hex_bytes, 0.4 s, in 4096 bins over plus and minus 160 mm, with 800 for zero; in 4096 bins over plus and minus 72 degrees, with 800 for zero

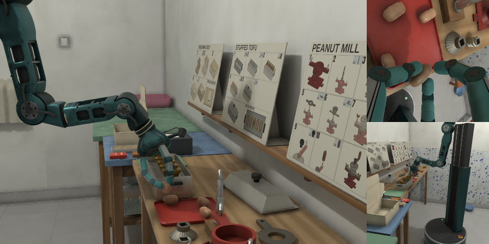R -49 369 1052, 34 78 -52, -52 -31 -80, 20, tips 0 -19 152, 16 9 152, -16 9 153. Base. Camera 1259, 0 19 98, 100 0 0

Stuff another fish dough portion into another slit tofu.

7F56685538F689069EE07800800800800800800800800800800800800
